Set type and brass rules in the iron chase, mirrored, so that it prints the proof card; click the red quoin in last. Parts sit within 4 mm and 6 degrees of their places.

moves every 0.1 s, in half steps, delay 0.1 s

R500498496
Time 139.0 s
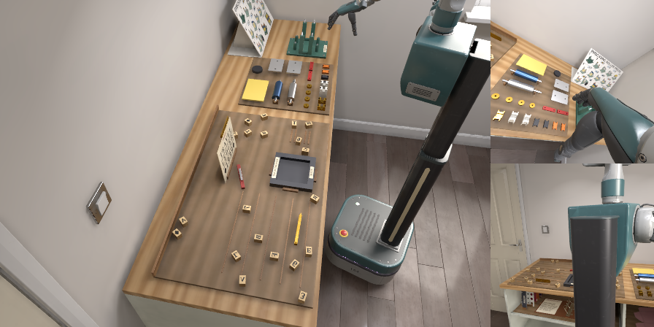C548 R602716637500600500414500551096t515488623i521606624m504606625r487607622l472604602e704675645

Rm500498500
Ri498500500m500481499r500489501l500498501
Ri496500500m500456485r500458494l502476507
Ri495500500m502445462r502437467l506446496
Rm502459456r503450448l507439468
Ri498500500m502483469l505462455
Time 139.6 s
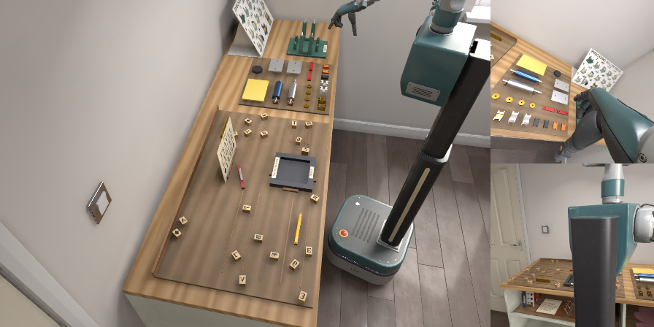C548 R602716637500600500414500551073t515488623i516605624m505547591r489543590l477549597e704675645

Rl501489465
Rm500499494l500500486
Rm500500496r500500495l501500495
Rl501501496 B500503503
Rr500501497l500501497 B500510510
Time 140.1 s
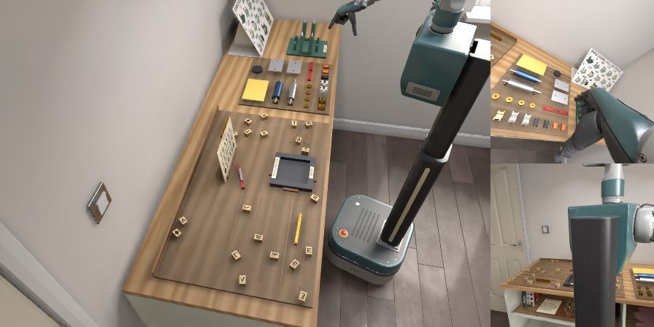C548 R602716636500600500414499550072t515488623i515605624m506544575r490540567l479538561e704675645

B500521521
B501532533
B501543543
B500551551
B499558558
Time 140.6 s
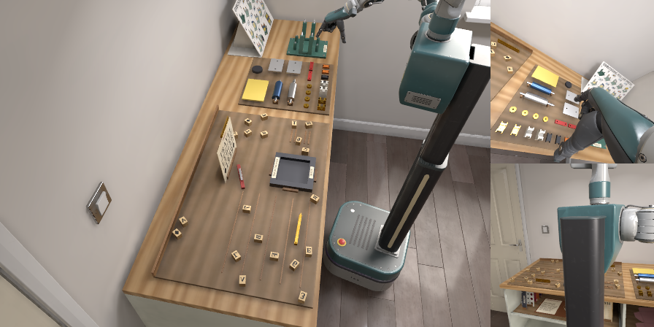C548 R580716613500600500408500540072t515488623i515605624m506544575r490540566l479539560e679675634

B498564564
B498568568
B498571571
B498571572
B498571572
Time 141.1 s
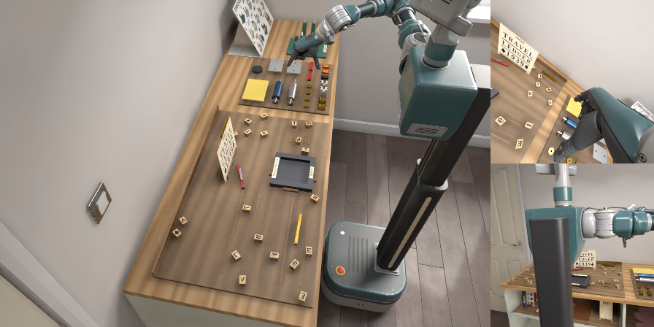C548 R543716552500600500401500513072t515488623i515606624m506544575r490540566l479539560e638675603

B498568569
B498564565
B499558559
B500551552
B500543544
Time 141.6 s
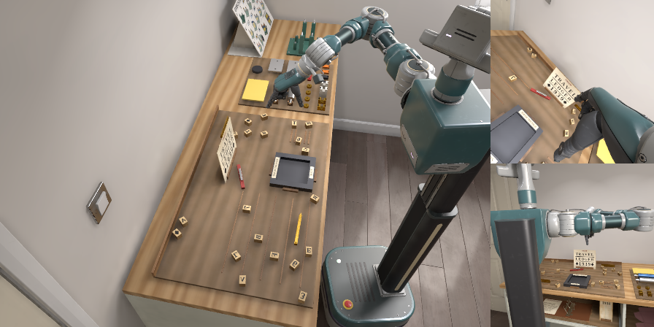C548 R527716502500600500400500494072t515488623i515606624m506544575r490540566l479539560e607675567

B500534534
B500523524
B501512513
hold
hold
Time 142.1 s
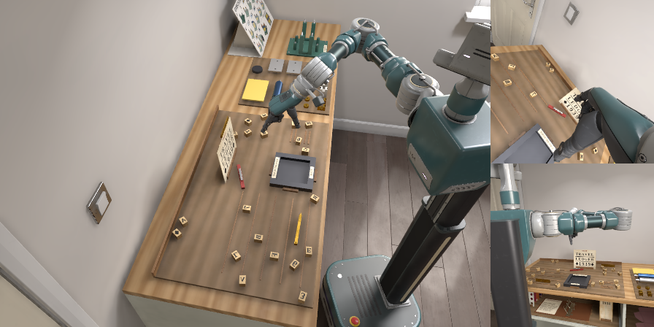C548 R523716483500600500401500486072t515488623i515606624m506544575r490540566l479539560e598675553

hold
hold
hold
hold
hold
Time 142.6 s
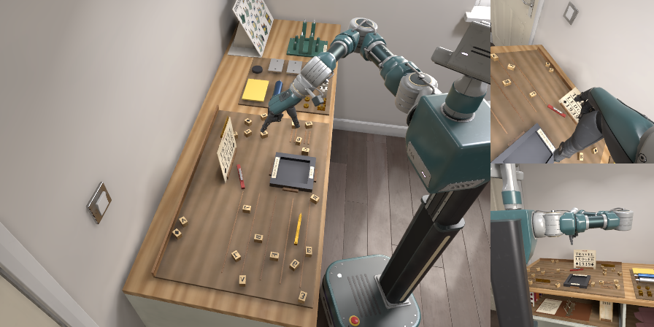C548 R523716483500600500401500486072t515488623i515606624m506544575r490540566l479539560e597675553

hold
hold
R502502498
R502514496e504516500
R502532496e504534500
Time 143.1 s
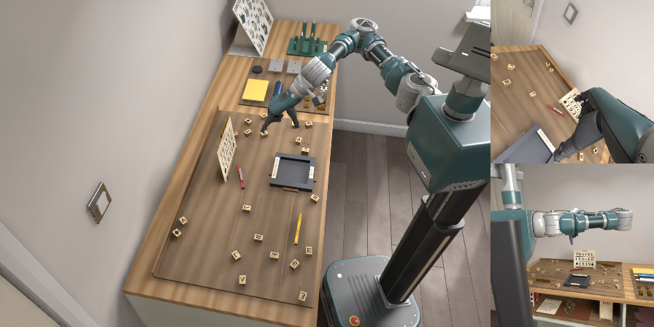C548 R523717483499600500401499486072t515488623i515606624m506544575r490540566l479539560e597676553

R504546498e506546502
R502554498e506548502
R502552498e506546502
R502546496e504544502
R504542498e506542502
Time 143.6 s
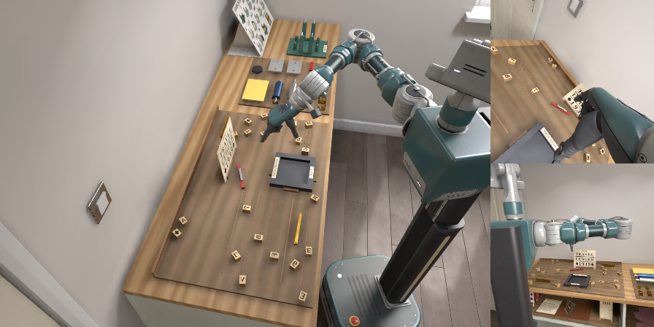C548 R523730483499600500401499486072t515488623i515606624m506544575r490540566l479539560e597688553

R504540498e506542502
R502536498e504542502
R502524498e502538500
R502510498
hold
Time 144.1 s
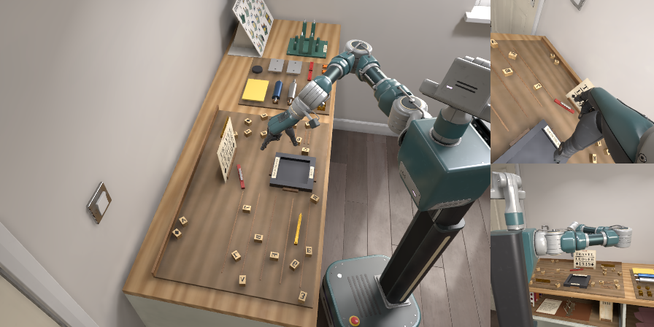C548 R523738483499600500401499486072t515488623i515606624m506544575r490540566l479539560e597697553

hold
hold
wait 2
R502500496498500500500
R502500492494500500500
R505502486490502498500
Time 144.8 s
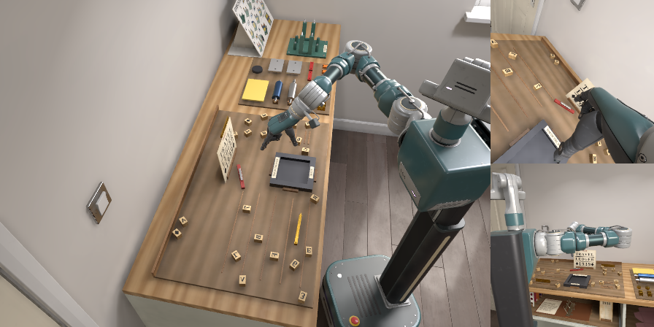C548 R523738483500600499401500486072t515488623i515606624m506544575r490540566l479539560e598697553

R505502480484502495500
R505502474478504493500
R505500470472506493500
R506498466466508490500
R504494462460510490500
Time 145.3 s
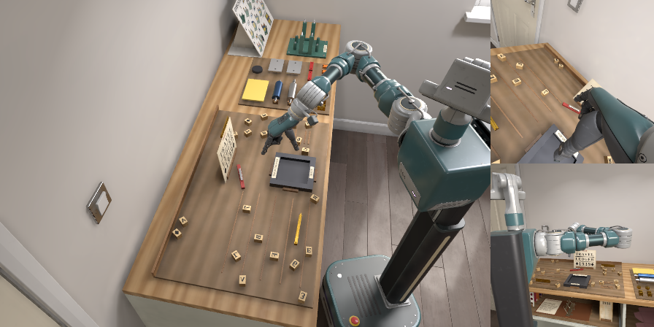C548 R524738475505597477401503490072t515488623i515606624m506544575r490540566l479539560e599697553

R502490458455512488500
R500484458449514486500
R494476460445518485500
R490468461439522483500
R484458467435526481500
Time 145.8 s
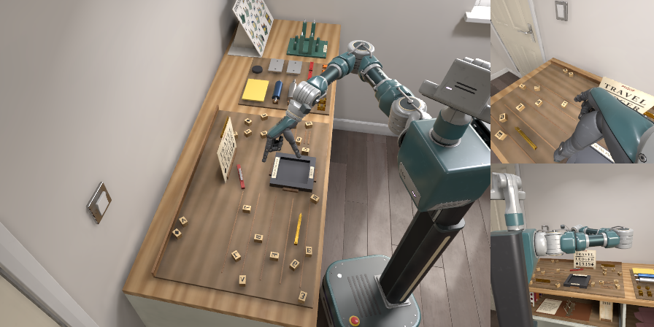C548 R523732464510575435401514500072t515488623i515606624m506544575r490540566l479539560e601697554

R475450477429532481500
R465442488425536480500
R454436506421540478500
R445432527417544476500
R435432551415550478500
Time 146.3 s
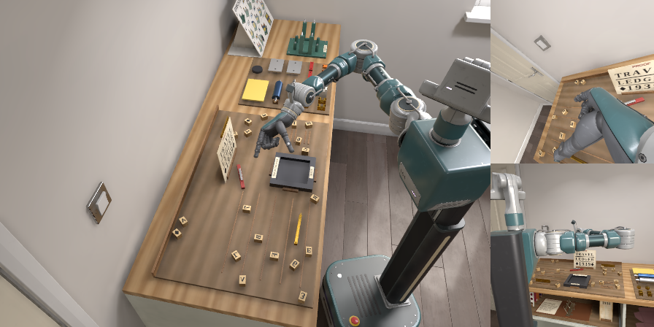C548 R513717461495524403407535513072t515488623i515606624m506544575r490540566l479539560e605697555

R428438577413556478500e520504503
R425446605409560478500
R425458635405566477500
R430472667401572479500
R443492691393574477500
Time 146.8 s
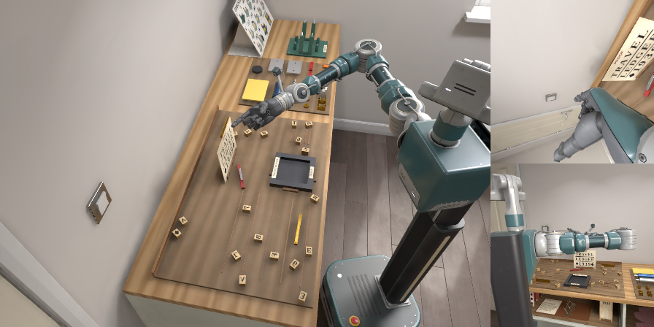C548 R490701495440451437428568515072t515488623i515606624m506544575r490540566l479539560e610697555

R460508698385572476500
R479522691381568480500
R494534674377562484500
R507546654372556490500
R517558637370556498500
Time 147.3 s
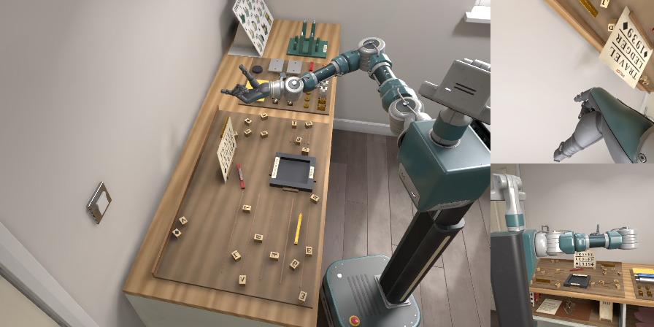C548 R484708547423452541438573470072t515488623i515606624m506544575r490540566l479539560e612696556

R528570619372558502500
R537580602374560504500
R546586584378562506500
R551588567386562507500
R550584548398560503500
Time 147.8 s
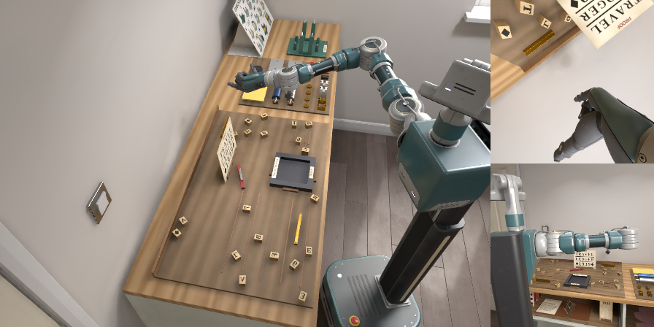C548 R495732574462529588413522455072t515488623i515606624m506544575r490540566l479539560e614696556

R541572530414550496500
R529556515433538487500
R520540503449524482500
R512526491461512478500
R507514482467502476500e470508497
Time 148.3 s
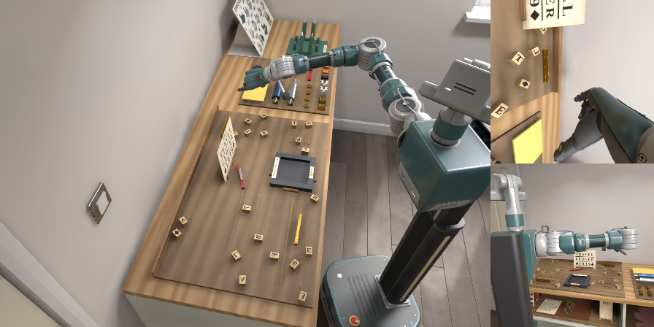C548 R503748578493577564404512475072t515488623i515606624m506544575r490540566l479539560e611696555

R501504474469496476500e466506496
R497496470469492480500e466504494
R496492464469490484500e468504494
R494486462471488489500e468504494
R492480460470488491500e470502495
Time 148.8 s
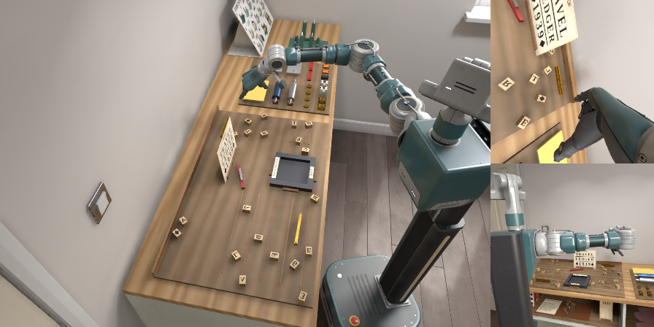C548 R502748570503591540409519464072t515488623i515606624m506544575r490540566l479539560e603697554

R490476459472488493500
R490474459474486495500
R490472459474486497500
R490470461476488499500
R490468465478488501500
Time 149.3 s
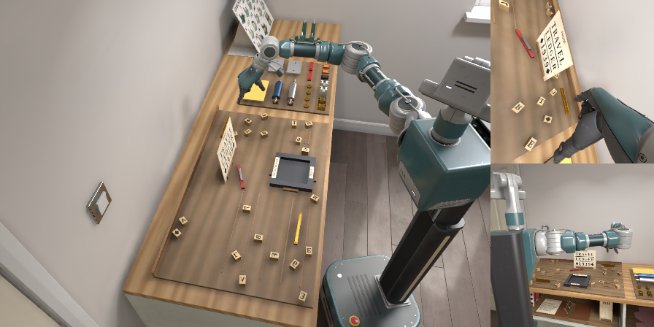C548 R499743560504598520414514451072t515488623i515606624m506544575r490540566l479539560e597698553

R492470468482488503500
R493472472484490503500
R493474476486492503500
R495478478488492501500
R495480480490492504500
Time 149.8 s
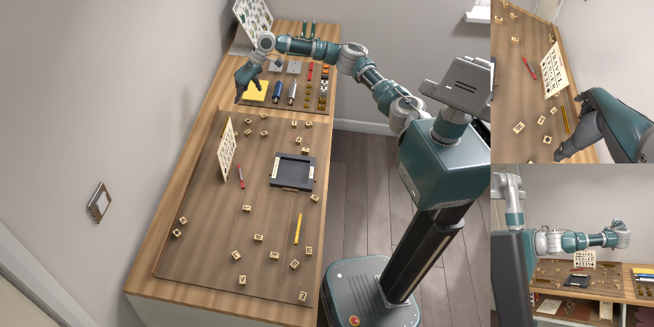C548 R496736552501600505419504441072t515488623i515606624m506544575r490540566l479539560e593698551

R497484486492494504500
R500488490494496502500
hold
R502496496
hold
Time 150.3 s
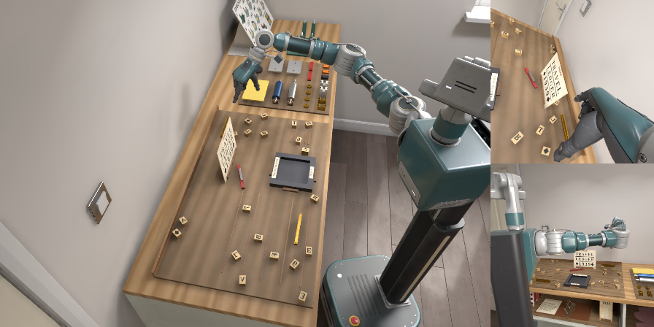C548 R495733550499600500421499438072t515488623i515606624m506544575r490540566l479539560e592698551

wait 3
Re502486500
R504496496
Re504480502
hold
R504498498
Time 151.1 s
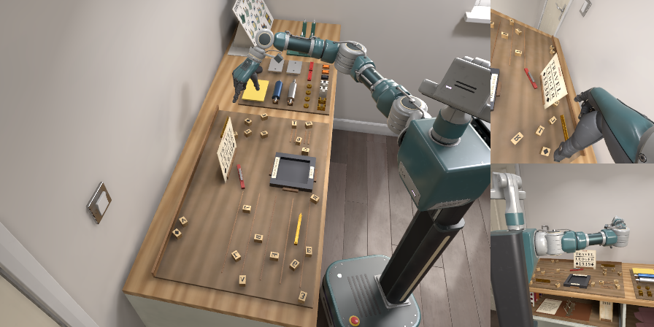C548 R495733549499600500421500438072t515488623i515606624m506544575r490540566l479539560e592696551

hold
R504502498t500503501i500497501
R504514498t500509502i500492502
R504528498502500502500t500511501i500489501
R504536496t500512500i500487500
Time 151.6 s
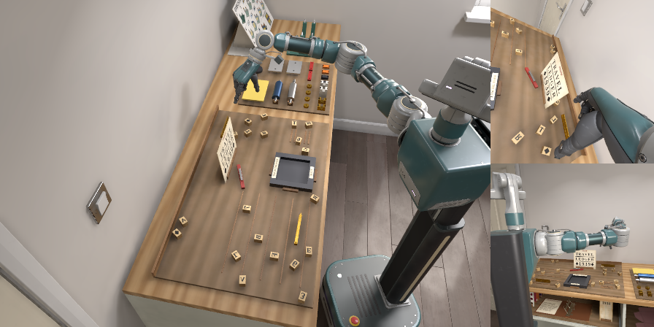C548 R495736550499600500421499438060t515496625i515597626m506544575r490540566l479539560e593696551

R504538496504500504500t500510500i500489500
R504538496506500504500t500511500i500488500
R506538496508500506500t500513500i500487500
R506536496508500506500t500511500i500488500
R506536496508502506500t500510500i500495500
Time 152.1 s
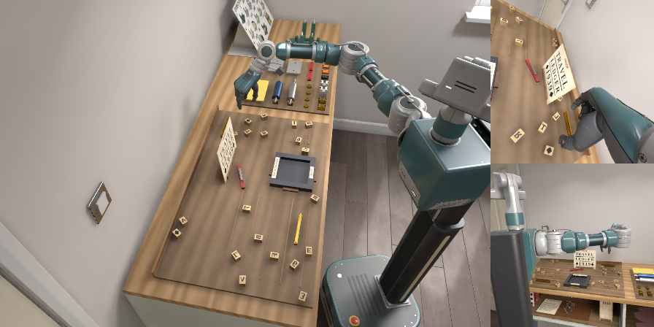C548 R496747549494600506421499438030t515515625i516576625m506544575r490540566l479539560e597698553

R504536496508502506500t500497500
R504536496508500506500t500502499i500495499m500500499r500500499l500500499
R504536498508500506500t500501500i500497500l501500500
R504536498508500506500t500505500
R506538496506500504500t500502500i500499500
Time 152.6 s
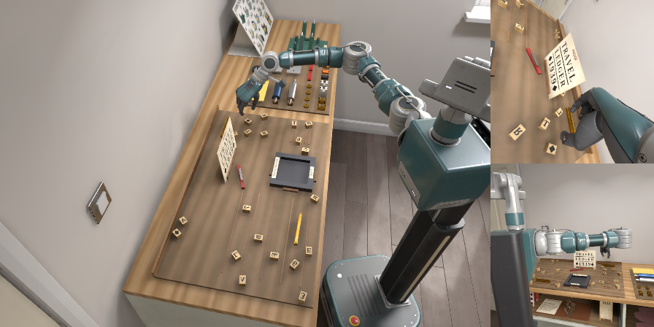C548 R496756550490599512421499439026t515518624i516573625m506544574r490540566l479539559e599698553

R504538496506500504500t500506499i500494499m500500498r500500498l500501498
R504538496t500501500i500499500m500500501r499500500l499500500
R504538496504500502500t500505499i500496499m500500499r500500499l500500499
R504538498t499499500i499503500m500500502r500500501l500500501
R502538498502500502500m500500501r500500501
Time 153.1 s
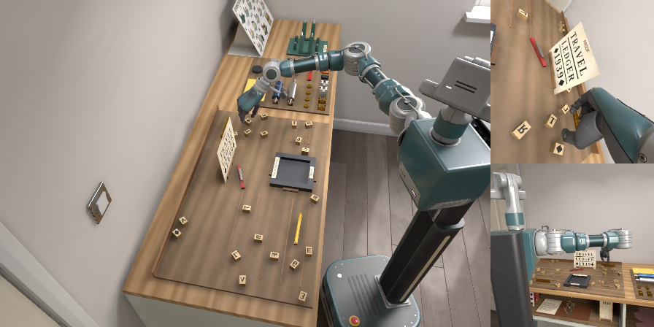C548 R496766549488598516421500439019t515522624i516570625m506543573r490540565l479539558e599699553

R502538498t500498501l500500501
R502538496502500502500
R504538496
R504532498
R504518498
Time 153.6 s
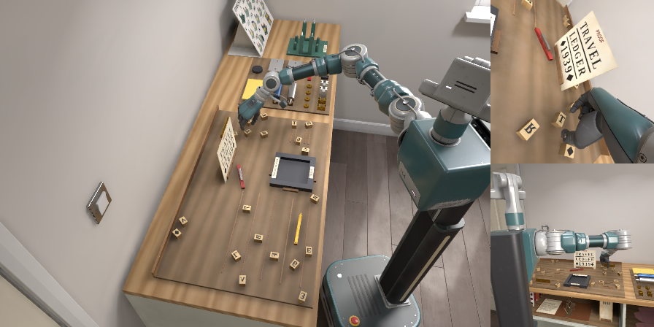C548 R496777550487598517421500439023t515520625i515573625m506543574r490540566l478539559e597701553

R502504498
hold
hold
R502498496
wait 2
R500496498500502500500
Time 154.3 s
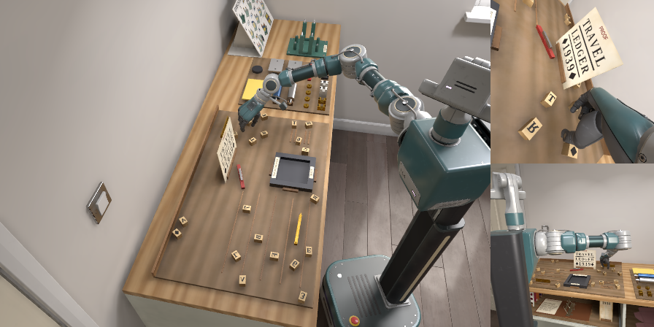C548 R496777549487598517421500439023t515520625i515573625m506543574r490540566l478539559e597701553

R486488495496510498500
R468480492490520494500
R447484487482534489500
R435492487477542487500e427510472
R443506487481538489500
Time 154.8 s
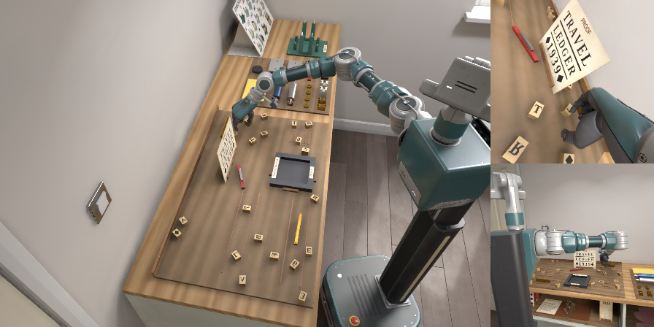C548 R487775547496600507410500457023t515520625i515573625m506543574r490540566l478539559e588703549

R458510492486526493500
R484510495494514498500
R498502498498506500500
hold
hold
